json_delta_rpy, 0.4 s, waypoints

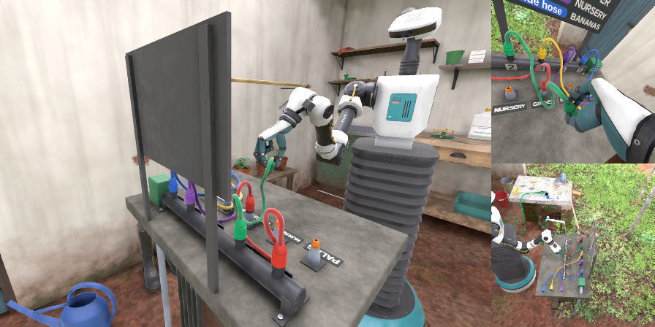R 588 -326 159, 13 11 -99, 61 -79 -1, 19, tips 15 30 124, 24 62 126, 6 65 124, -10 43 56, -22 42 51. Base. Camera 1198 -36 358, -81 -51 -29, -54 84 2

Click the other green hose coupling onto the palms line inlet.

{"arm": {"position": {"x": 62.8, "y": 71.0, "z": -3.7}, "rotation": {"roll": 11.7, "pitch": -13.5, "yaw": 0.6}, "grip": 0.04, "thumb": {"thumb_x": 4.0, "thumb_y": 26.5, "thumb_z": -10.0}, "index": {"index_x": -4.0, "index_y": -18.5, "index_z": -7.5}, "middle": {"middle_x": 0.0, "middle_y": -10.0, "middle_z": -4.5}, "ring": {"ring_x": -0.1, "ring_y": 0.3, "ring_z": -0.1}, "little": {"little_x": 0.5, "little_y": -0.4, "little_z": 0.3}}}
